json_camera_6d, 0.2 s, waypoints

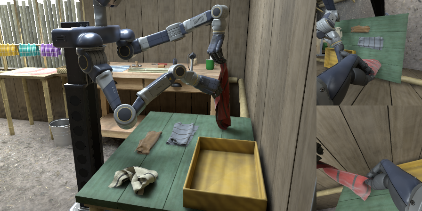R 281 -75 1302, 48 33 81, 82 16 -55, 0, tips 14 43 124, 22 49 125, 5 50 126, -13 47 122, -28 49 109. L 318 -228 1386, 53 70 48, 71 -68 19, 0, tips 16 -38 125, 21 -51 126, 4 -49 126, -12 -47 121, -28 -49 109. Base. Camera 580, -2 -95 -30
{"right": {"position": [0.281, -0.075, 1.302], "rotation": [0.313, -0.929, 0.196, 0.817, 0.158, -0.554], "gripper": 0.000, "thumb": [0.014, 0.043, 0.124], "index": [0.022, 0.049, 0.125], "middle": [0.005, 0.050, 0.126], "ring": [-0.013, 0.047, 0.122], "little": [-0.028, 0.049, 0.109]}, "left": {"position": [0.318, -0.228, 1.386], "rotation": [-0.456, -0.239, 0.857, 0.712, -0.676, 0.190], "gripper": 0.000, "thumb": [0.016, -0.038, 0.125], "index": [0.021, -0.051, 0.126], "middle": [0.004, -0.049, 0.126], "ring": [-0.012, -0.047, 0.121], "little": [-0.028, -0.049, 0.109]}, "base": [0.000, 0.000, 0.000]}

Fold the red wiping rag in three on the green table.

{"right": {"position": [0.282, -0.085, 1.272], "rotation": [0.313, -0.912, 0.264, 0.835, 0.132, -0.533], "gripper": 0.000, "thumb": [0.018, 0.069, 0.112], "index": [0.020, 0.036, 0.119], "middle": [0.005, 0.042, 0.122], "ring": [-0.013, 0.047, 0.122], "little": [-0.028, 0.049, 0.109]}, "left": {"position": [0.325, -0.223, 1.392], "rotation": [-0.461, -0.184, 0.868, 0.700, -0.677, 0.229], "gripper": 0.000, "thumb": [0.018, -0.066, 0.112], "index": [0.019, -0.034, 0.119], "middle": [0.005, -0.041, 0.122], "ring": [-0.012, -0.047, 0.121], "little": [-0.028, -0.050, 0.109]}, "base": [0.000, -0.001, 0.000]}
